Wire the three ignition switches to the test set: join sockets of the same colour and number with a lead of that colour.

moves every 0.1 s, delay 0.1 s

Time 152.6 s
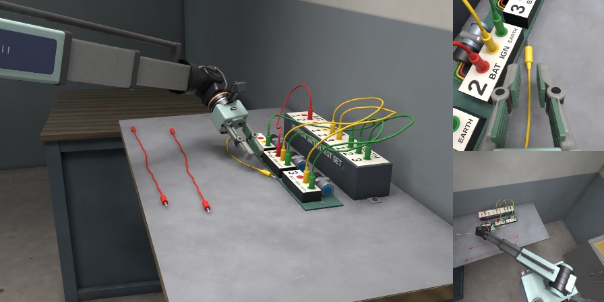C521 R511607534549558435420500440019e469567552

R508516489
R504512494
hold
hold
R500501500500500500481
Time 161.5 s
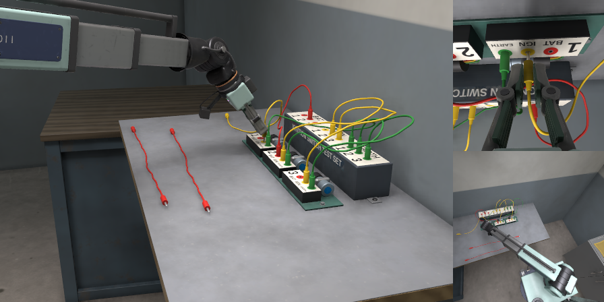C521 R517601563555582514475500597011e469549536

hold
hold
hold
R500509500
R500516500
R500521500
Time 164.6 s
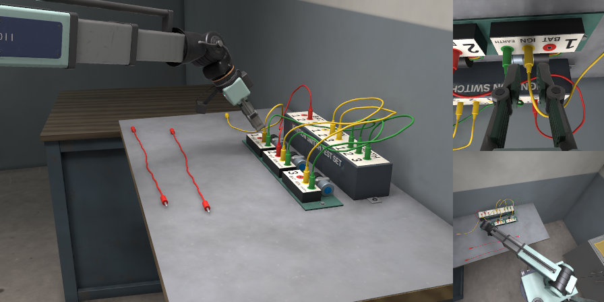C521 R513595562554583513476500597019e468546536

R466447519498525522500
R473460538499530527500
R480474552501534530500
R488487560504535532500
R493495563506536532500
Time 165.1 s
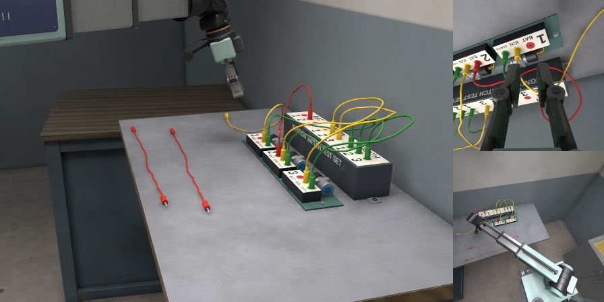C521 R502578573527596498513498599019e470524551

R497499562510536532500
R498501561513537531500
R498502559517537529500
R497503558519537527500
R497505558522537525500
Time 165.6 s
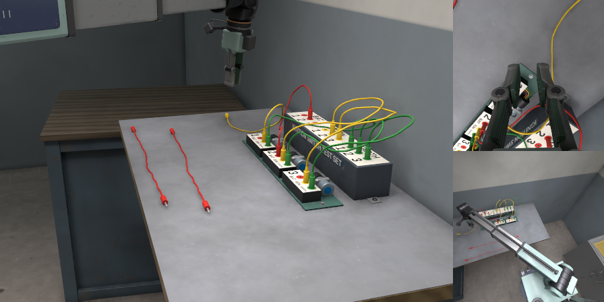C521 R500577597486598511559499581019e490521571

R497507558525537523500
R497513558527537520500
R496521556529536517500
R495535550529535513500
R496546541529534510500
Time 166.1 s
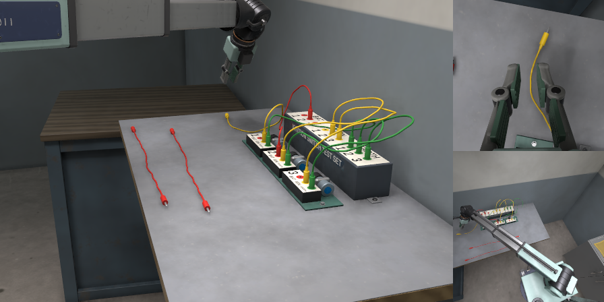C521 R498582620476581553591500542019e497532571

R497553526526530507500
R499554513522525504500
R501546504515518502500
R501536500509511501500
R501522499504506500500
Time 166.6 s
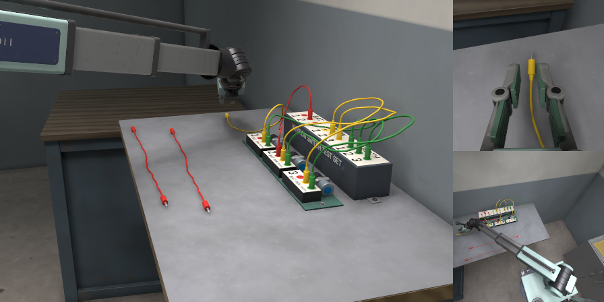C521 R497601629493559580600500508019e486560565

hold
hold
R500502500
hold
hold
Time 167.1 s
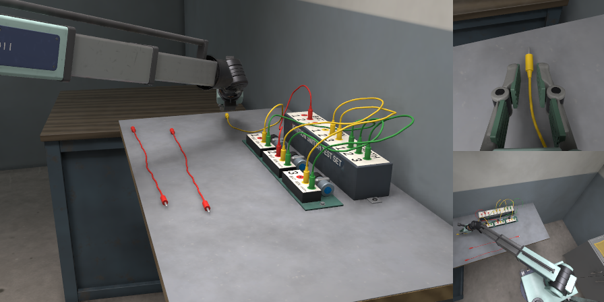C521 R497605628496557582600500505019e484566563

R500509510
R500518518
R499525522
R499525518
R500517511
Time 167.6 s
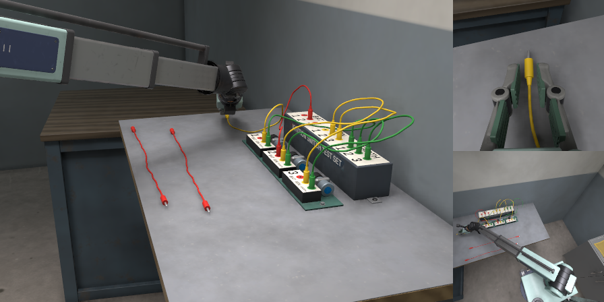C521 R497610633496557582600500505019e484570567

hold
hold
R500502500500500500491
R500502500500500500491
R500502500500500500491
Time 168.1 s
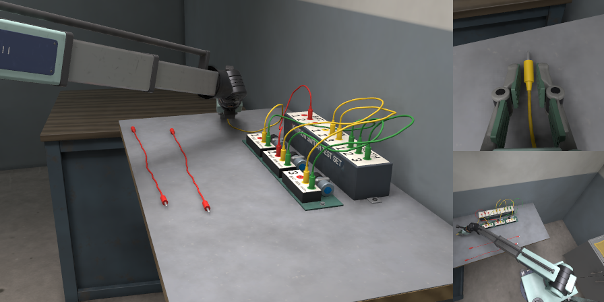C521 R497613635496557582600500505012e485574570

R500502500500500500494
R500502501499500500494
R500502501499500500494
hold
hold
hold
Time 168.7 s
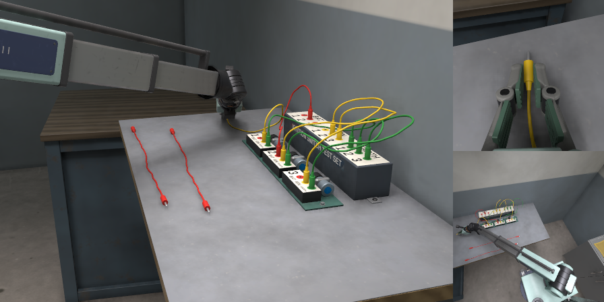C521 R497613635496557582600500505011e484574570

hold
R501490499
R503477497497498500500
R508456491493494500500
R513441484489490499500
R518431479484486498500
R520427475481483497500
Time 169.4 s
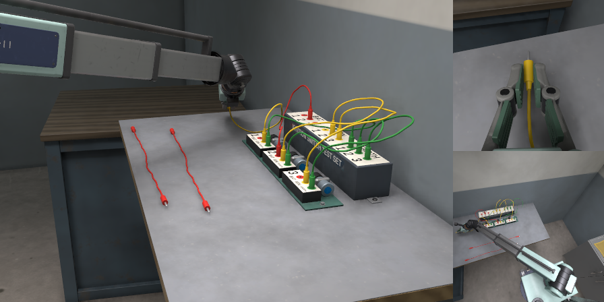C521 R499603633492562578600500510011e488562570

R521426473478481495500
R522426472477480494500
R523428471476479492500
R524429470475478491500
R526434466475477489500
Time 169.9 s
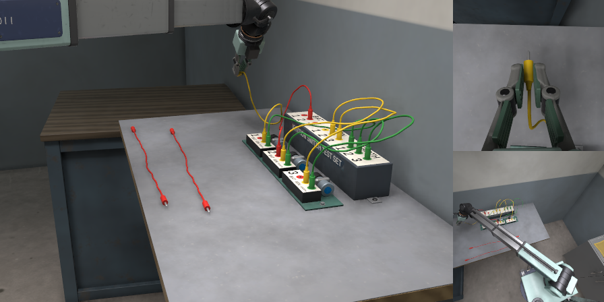C521 R507574623481582554594499535011e502526574

R529439462475476487500
R533448456476476485500
R536457452477476484500
R539467447478476482500
R541477443479476481500
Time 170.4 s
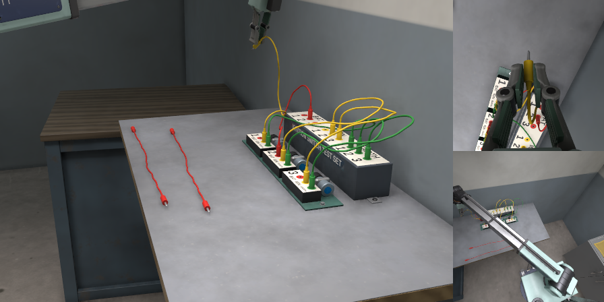C521 R519550607486597518578500563011e510498579

R542485441481476479500
R543492439482476479500
R543499438484476478500
R544505437486477477500
R542517438488478477500
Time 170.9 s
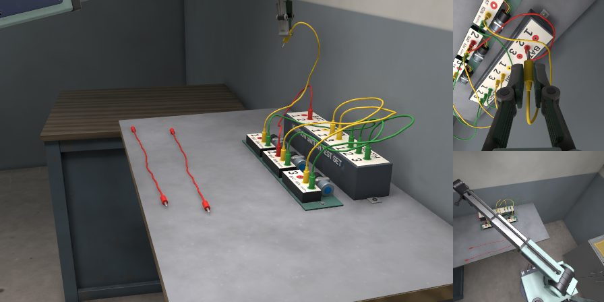C521 R536544584512599492554500584011e512491571

R538529441489478477500
R529548451491479478500
R519564462492481479500
R511573472495484483500
R507576476496488487500
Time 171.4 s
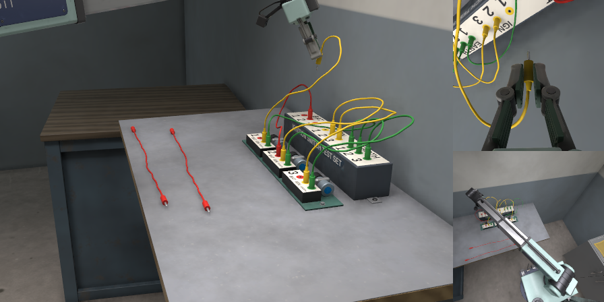C521 R550556562544589486528501596011e507507553

R505569478498492492500
R505558479
R503544484
R502531489
R501519494
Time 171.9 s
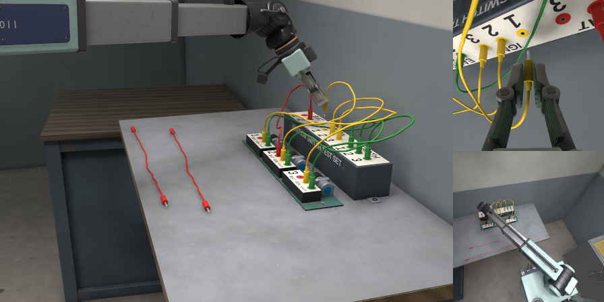C521 R553582553556582489518501598011e502533543

hold
hold
hold
hold
R500502500
R501503500
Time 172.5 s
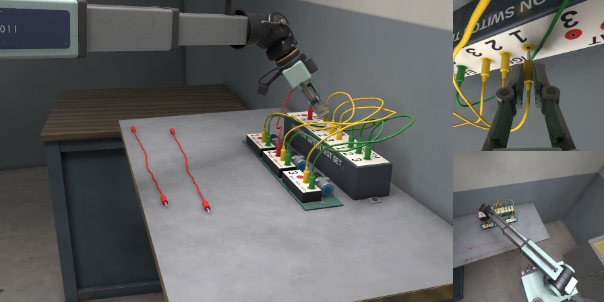C521 R553587552556582489518501598011e502537542

R501505500
R501505500
R500506500
R500506500
hold
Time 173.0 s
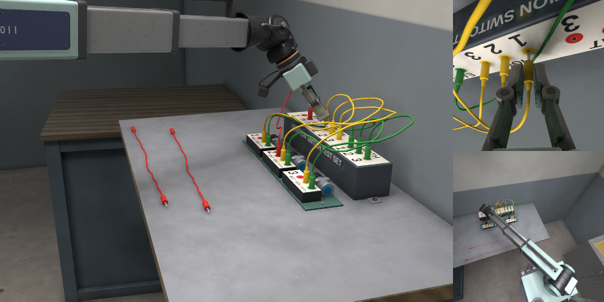C521 R553589552556582489518501598011e503539542

hold
hold
R500509500
R500516500
R500521501
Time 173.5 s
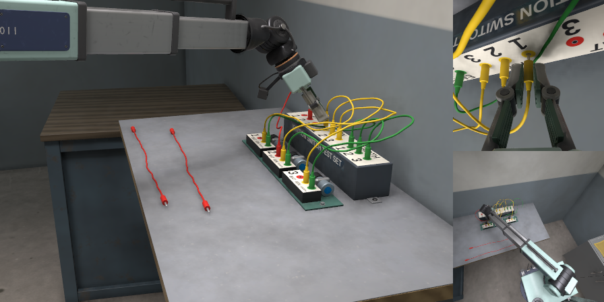C521 R553590552556582489517501598011e503540542

R500522501
R500520500
R500518500
R501508500
R501502500
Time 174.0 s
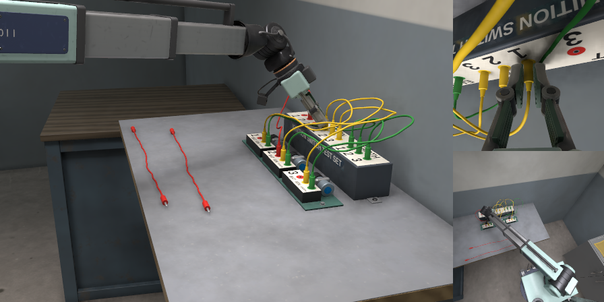C521 R553592552558581489517501599011e502543542

R501499500
R500498500
hold
R500498500
hold
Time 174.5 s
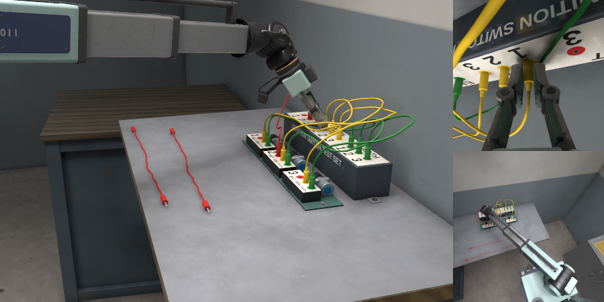C521 R553592552556582489518501598011e503542542

hold
R500498500500500500510
R500499500500500500508
hold
R500498500
R500491500
R500480500
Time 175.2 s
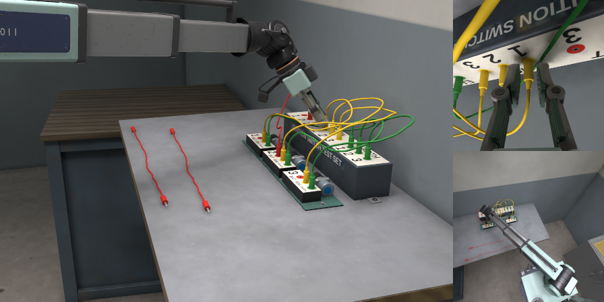C521 R553592552556582489518501598019e503542542

R500464500
R500453500
R500449500
R500453500
R500463500
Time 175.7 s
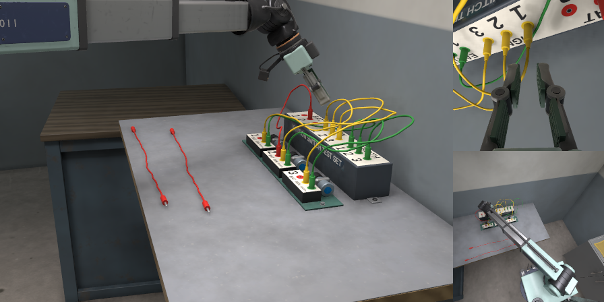C521 R553576552556582489518501598019e503530542

R500472500
R500484500
hold
hold
hold
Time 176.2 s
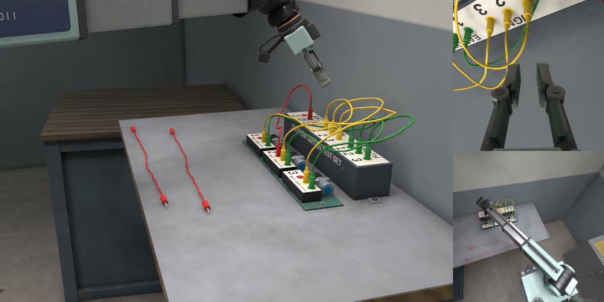C521 R553567552556582489518501598019e503520542

hold
R497488499
R493476497501499501500
R482464488501492506500
R471461478502484512500
R460469467501477518500
R453480459500472522500
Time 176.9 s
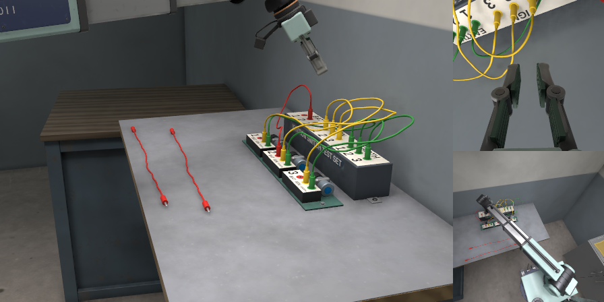C521 R549558549552585493511501599019e500511536

R450492457498468525500
R450500457496466527500
R452506459493465527500
R454511460490465527500
R456516462487465526500
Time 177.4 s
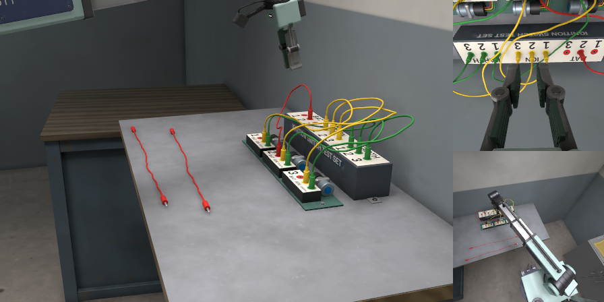C521 R530554532521598506469501595019e497501515

R457520464485465525500
R459524466482464524500
R460528467480464522500
R462533468477464520500
R463536470475465517500
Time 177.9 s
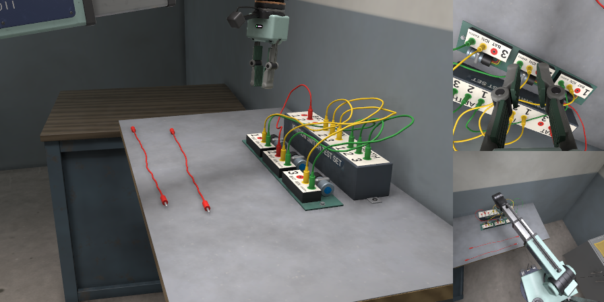C521 R513562518489599487427501568019e498508511

R463539471474465514500
R462541471473465512500
R461543471473465509500
R461545471473466507500
R461547471474468504500
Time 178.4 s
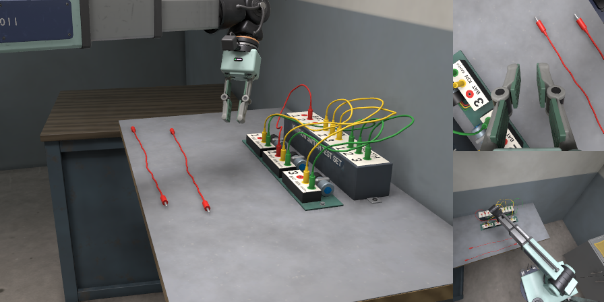C521 R497578506487584447403501525019e486528520

R464550473475470501500
R470550478479474499500
R478547484483479499500
R487539491489486499500
R494530495494491499500
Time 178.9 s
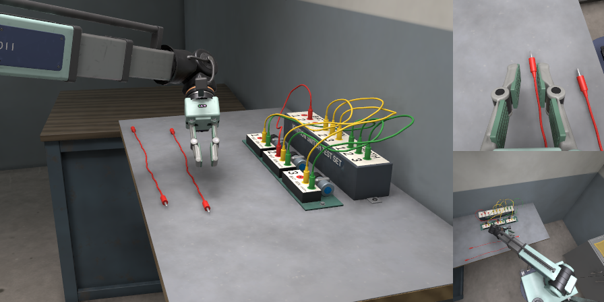C521 R484597496512562422401500485019e461555522

R497519498
hold
R500503500500500500500
hold
hold
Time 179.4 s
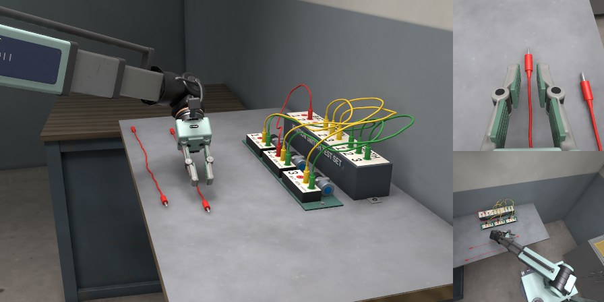C521 R482605494519557420403500478019e456564522

R500500500
R501505495
R503513486
R504521480
R504525480
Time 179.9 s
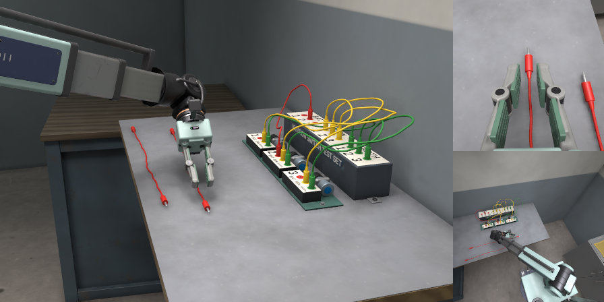C521 R483606493518557420402500478019e457565521

R502521486
R502513493
hold
R500502499
R500502499500500500481
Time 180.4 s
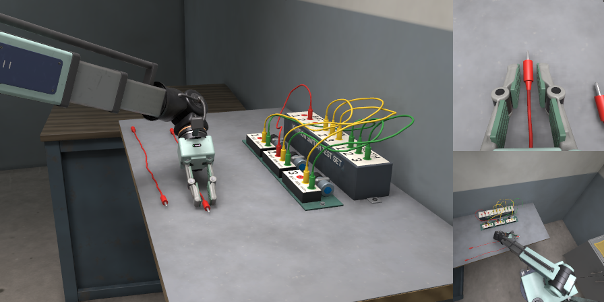C521 R484613488518557420402500478019e458571517

hold
hold
hold
hold
hold
R502490500502501500500
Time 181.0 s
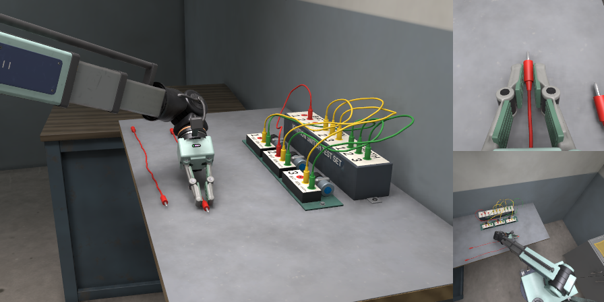C521 R483613488518557420402500478011e457571517

R504478501505504501500
R508462502513512502500
R512452503521520502500
R517449505528527501500
R519450505531531500500
